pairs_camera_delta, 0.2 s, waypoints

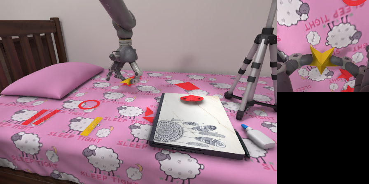R -55 -52 827, 2 92 39, -78 -23 59, 40, tips 0 -36 158, 30 111 167, 0 28 160, -30 111 167. Camera 930, -2 -92 -39

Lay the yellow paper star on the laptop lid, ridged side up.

position x=+1 y=+0 z=-1 rotation rx=-0.1 ry=+0.0 rz=+0.0 grip=-3 thumb thumb_x=+0 thumb_y=+1 thumb_z=-1 index index_x=+0 index_y=-1 index_z=+1 middle middle_x=+0 middle_y=-2 middle_z=-1 ring ring_x=+0 ring_y=-1 ring_z=+1
